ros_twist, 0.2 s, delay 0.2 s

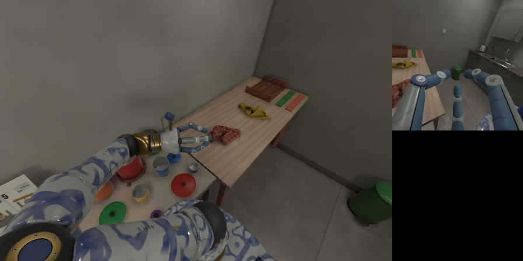R 229 -172 429, -53 -85 -7, -80 52 -28, 30, tips 0 -23 147, 19 11 146, -19 11 146. Base. Head -44 45. Camera -1 93 813, 51 -49 -71, -69 -72 0

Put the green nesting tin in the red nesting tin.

twist: {linear: {x: 0.000, y: 0.000, z: 0.000}, angular: {x: 0.00, y: 0.00, z: 0.00}}
gripper: {position: 0.030}
thumb: {thumb_x: 0.000, thumb_y: 0.000, thumb_z: 0.000}
index: {index_x: 0.000, index_y: 0.000, index_z: 0.000}
middle: {middle_x: 0.000, middle_y: 0.000, middle_z: 0.000}
cmd_vel: {linear: {x: -0.002, y: 0.001}, angular: {z: 0.00}}
head: {pan: 0.00, tilt: 0.00}
